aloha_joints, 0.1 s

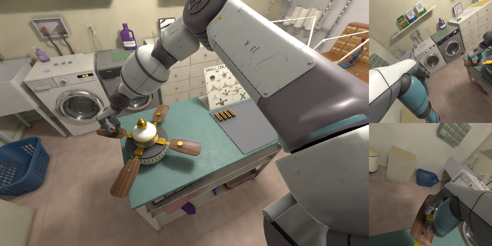R joints 120 10 -138 85 107 -11 11, 759 102 121, 0 0 -100, 58 82 0, 13, tips 21 38 153, 34 70 154, 9 72 154. L joints 13 84 45 125 89 -98 31, 454 477 558, 0 0 -100, -100 0 0, 119, tips 21 14 152, 30 -130 154, 6 -130 154. Torso joints 532. Base. Head -25 46. Camera 147 -35 689, 63 -29 -72, -42 -91 0
[0.223, 1.459, 0.789, 2.181, 1.556, -1.703, 0.532, 1.00, 0.021, 0.014, 0.152, 0.030, -0.130, 0.154, 0.006, -0.130, 0.154, 2.098, 0.183, -2.417, 1.475, 1.867, -0.199, 0.188, 0.11, 0.021, 0.038, 0.153, 0.034, 0.070, 0.154, 0.009, 0.072, 0.154, 0.532, 0.000, 0.000, 0.000, -0.437, 0.804]

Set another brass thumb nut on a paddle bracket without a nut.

[0.223, 1.459, 0.788, 2.181, 1.557, -1.702, 0.533, 1.00, 0.021, 0.014, 0.152, 0.030, -0.130, 0.154, 0.006, -0.130, 0.154, 2.098, 0.183, -2.416, 1.474, 1.867, -0.203, 0.185, 0.00, 0.024, 0.057, 0.147, 0.032, 0.061, 0.150, 0.008, 0.062, 0.149, 0.532, 0.000, 0.000, 0.000, -0.436, 0.804]
